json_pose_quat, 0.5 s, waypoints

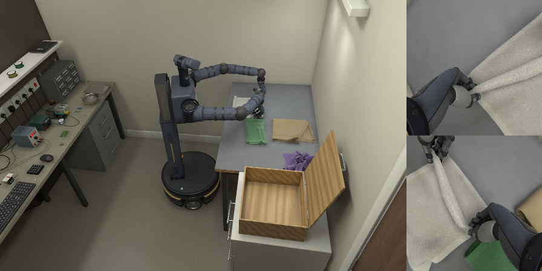R 559 20 32, -55 15 -82, 83 26 -50, 2, tips 15 39 125, 21 55 126, 4 56 126, -13 53 122, -29 55 110. L 632 248 32, -55 15 -82, -79 22 57, 0, tips 16 -38 125, 22 -53 126, 4 -53 126, -13 -52 122, -28 -53 110. Base. Camera 105 -1837 1517, 2 75 -67, 99 -8 -7
{"right": {"position": [0.559, 0.020, 0.032], "rotation": [0.274, -0.597, -0.745, 0.117], "gripper": 0.002, "thumb": [0.015, 0.039, 0.125], "index": [0.021, 0.055, 0.126], "middle": [0.004, 0.056, 0.126], "ring": [-0.013, 0.053, 0.122], "little": [-0.029, 0.055, 0.110]}, "left": {"position": [0.632, 0.248, 0.032], "rotation": [0.180, 0.577, -0.761, -0.238], "gripper": 0.000, "thumb": [0.016, -0.038, 0.125], "index": [0.022, -0.053, 0.126], "middle": [0.004, -0.053, 0.126], "ring": [-0.013, -0.052, 0.122], "little": [-0.028, -0.053, 0.110]}, "base": [0.000, 0.000, 0.000]}

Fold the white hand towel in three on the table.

{"right": {"position": [0.558, 0.020, 0.032], "gripper": 0.043, "thumb": [0.015, 0.019, 0.124], "index": [0.021, 0.074, 0.125], "middle": [0.004, 0.080, 0.124], "ring": [-0.012, 0.078, 0.121], "little": [-0.028, 0.076, 0.109]}, "left": {"rotation": [0.181, 0.577, -0.760, -0.238], "gripper": 0.042, "thumb": [0.015, -0.018, 0.124], "index": [0.021, -0.076, 0.125], "middle": [0.004, -0.077, 0.125], "ring": [-0.012, -0.075, 0.122], "little": [-0.028, -0.077, 0.109]}}
